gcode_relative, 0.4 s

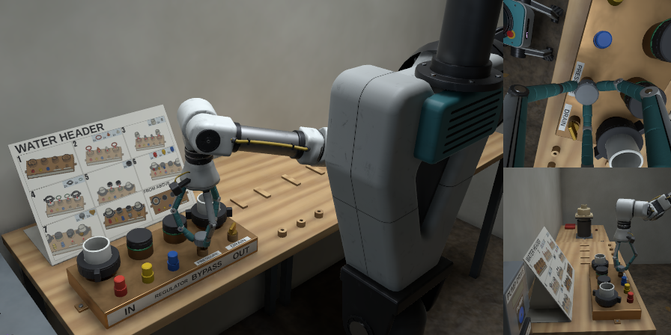R 520 -40 91, 1 0 -100, 98 -22 1, 30, tips 0 -22 199, 18 12 199, -18 11 199. Base. Camera -285 510 787, 67 -58 -47, -65 -76 1

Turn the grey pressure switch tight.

G91 G1 X0.1 Y-0.2 Z0.7 A0.0 B0.1 C-46.9 S15.0
